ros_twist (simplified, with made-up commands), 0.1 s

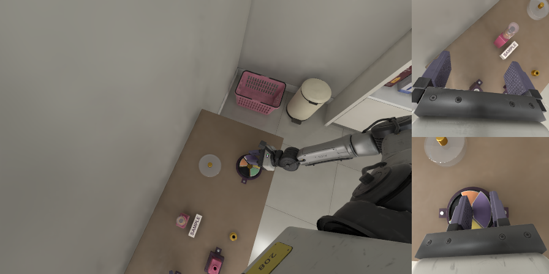R 257 -347 63, 63 44 -64, 58 -82 0, 33. L 147 207 217, 68 -30 -67, -40 -91 0, 94. Base. Head -39 69. Camera 203 -35 933, 28 -23 -93, -63 -78 0

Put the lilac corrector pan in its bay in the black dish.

right_twist: {linear: {x: -0.005, y: 0.001, z: -0.021}, angular: {x: 0.00, y: 0.00, z: 0.00}}
right_gripper: {position: 0.028}
left_twist: {linear: {x: 0.000, y: 0.000, z: 0.000}, angular: {x: 0.00, y: 0.00, z: 0.00}}
left_gripper: {position: 0.094}
cmd_vel: {linear: {x: 0.000, y: 0.000}, angular: {z: 0.00}}
head: {pan: 0.00, tilt: 0.00}
